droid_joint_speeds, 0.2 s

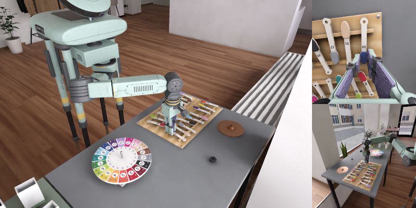R joints 51 110 -84 110 -69 89 59, 676 53 29, 0 0 -100, 1 -100 0, 17. Torso joints 551. Base. Camera 1204 -535 690, -61 57 -55, 68 73 -1

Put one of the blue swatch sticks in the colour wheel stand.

[0.00, 0.01, 0.02, -0.01, 0.02, 0.01, 0.00, 0.89, 0.000, 0.000, 0.000, 0.00]
